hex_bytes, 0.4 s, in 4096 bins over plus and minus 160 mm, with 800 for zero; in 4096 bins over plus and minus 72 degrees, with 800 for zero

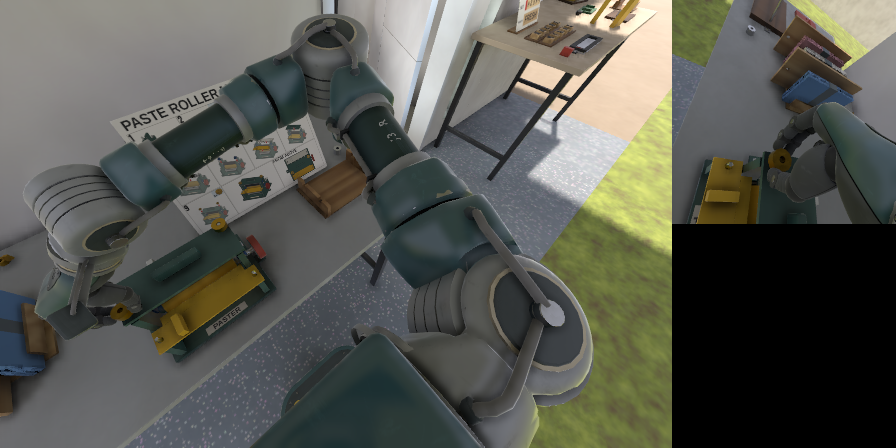R -340 389 92, 0 100 0, -93 0 -36, 20, tips 16 29 124, 23 63 125, 7 64 125, -10 41 64, -21 40 58. Base. Head -39 57. Camera 548, 0 84 55, 100 0 0

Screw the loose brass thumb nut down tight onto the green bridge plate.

8067EE80C8007F7A38F237F67F38078008008008008008008017FF7CF8068017D8800800800800800
